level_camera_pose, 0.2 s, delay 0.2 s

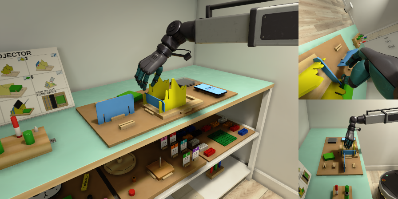R -11 256 744, -21 93 29, -75 3 -65, 32, tips 15 24 122, 21 71 123, 4 71 123, -13 72 119, -27 73 108. Base. Camera 1147, -1 39 92, 100 3 0
R497564436479593529425503435032t500500500i500500500m500500500r500500500l500500500 B500500500

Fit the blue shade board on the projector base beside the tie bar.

R491559432489592538408505461032i501500500
